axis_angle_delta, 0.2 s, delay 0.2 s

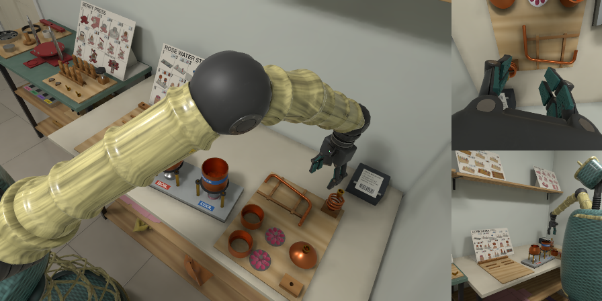R 712 -742 206, -1 1 -100, 49 87 0, 65. Base. Camera 30 -694 913, 63 28 -72, 46 -89 5

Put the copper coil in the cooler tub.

position: 2.4 -6.3 -1.9; rotation: -0.04 -0.03 -1.00 11.4; gripper: 6.3
base: 0.0 0.0 0.0
